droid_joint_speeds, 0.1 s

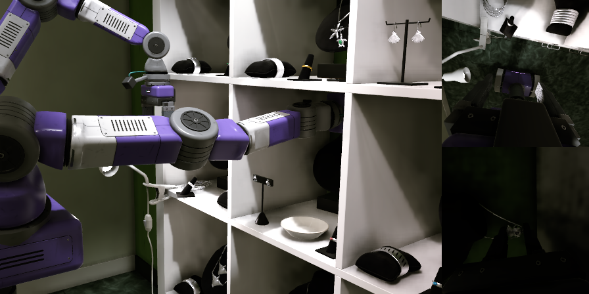R joints 17 92 104 26 -29 -10 -8, 868 -253 280, 99 -8 10, -10 4 99, 35. L joints -18 27 -1 98 -21 62 28, 452 94 203, 0 0 -100, 0 -100 0, 94. Torso joints 137. Camera -122 -995 391, 57 80 -18, 81 -58 1

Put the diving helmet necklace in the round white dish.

[0.28, -0.01, -0.05, 0.21, 0.05, -0.13, 0.02, 0.68, -0.02, 0.00, 0.00, 0.00, -0.01, 0.00, 0.02, 0.00, 0.000]
